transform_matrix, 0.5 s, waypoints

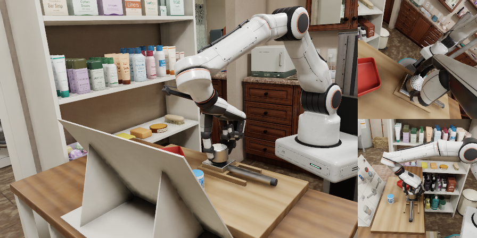R 547 50 91, 1 0 -100, -92 -38 -1, 50, tips 22 29 176, 33 101 178, 8 101 178, -14 57 86, -30 57 77. Base. Camera 982 779 446, -37 -88 -28, -91 40 -6
matrix: 0.383 -0.924 0.007 0.547 -0.924 -0.383 -0.004 0.050 0.007 -0.005 -1.000 0.091; gripper: 0.050; thumb: 0.022 0.029 0.176; index: 0.033 0.101 0.178; middle: 0.008 0.101 0.178; ring: -0.014 0.057 0.086; little: -0.030 0.057 0.077
base: 0.000 0.000 0.000

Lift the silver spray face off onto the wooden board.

matrix: 0.603 -0.797 0.009 0.548 -0.797 -0.604 0.000 0.050 0.006 -0.007 -1.000 0.091; gripper: 0.035; thumb: 0.024 0.056 0.171; index: 0.032 0.088 0.175; middle: 0.008 0.087 0.174; ring: -0.014 0.058 0.080; little: -0.030 0.059 0.073
